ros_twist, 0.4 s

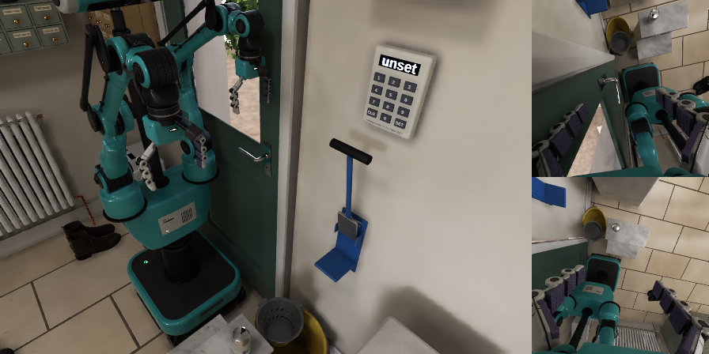R 555 -152 1253, 0 0 -100, 0 -100 0, 116. L 367 226 1248, 0 0 -100, 0 -100 0, 116. Camera 1152 -401 1711, -60 53 -60, 66 75 0

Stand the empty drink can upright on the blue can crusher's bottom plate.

right_twist: {linear: {x: 0.012, y: -0.001, z: -0.081}, angular: {x: 0.04, y: -0.08, z: 0.11}}
right_gripper: {position: 0.116}
left_twist: {linear: {x: 0.000, y: 0.000, z: 0.000}, angular: {x: 0.00, y: 0.00, z: 0.00}}
left_gripper: {position: 0.116}
